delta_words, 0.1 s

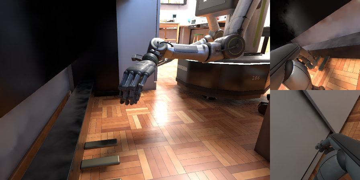R 225 213 1406, -64 35 -68, -65 21 73, 114, tips 18 -13 147, 25 124 148, 5 125 149, -15 125 145, -33 123 122. L -19 218 521, -18 94 -29, 49 34 80, 60, tips 18 -17 148, 25 -94 149, 5 -94 149, -15 -96 145, -33 -98 130. Camera 376, 0 33 94, 100 1 0

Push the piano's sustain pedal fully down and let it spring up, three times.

R right 1 down 26 near 1 L down 25 open 1t500500500i500500500m500500500r500500500l500500500
